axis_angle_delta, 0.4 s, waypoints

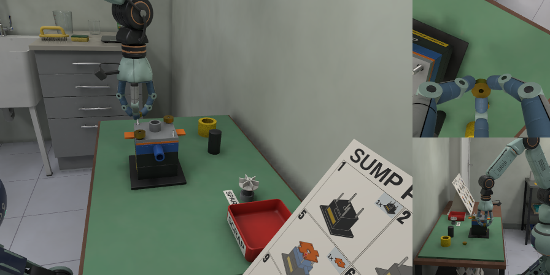R 362 157 127, -1 0 -100, 11 99 0, 19, tips 0 -17 146, 15 8 146, -16 10 146. Base. Camera 331 -611 435, 26 86 -45, 96 -26 6

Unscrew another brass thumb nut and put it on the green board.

position: 0.1 3.7 -4.7; rotation: 0.00 0.00 -1.00 47.0; gripper: 0.4; thumb: 0.0 0.9 -0.4; index: -1.3 -0.5 -0.6; middle: 1.5 -0.8 -0.8
base: 0.0 -0.1 0.0
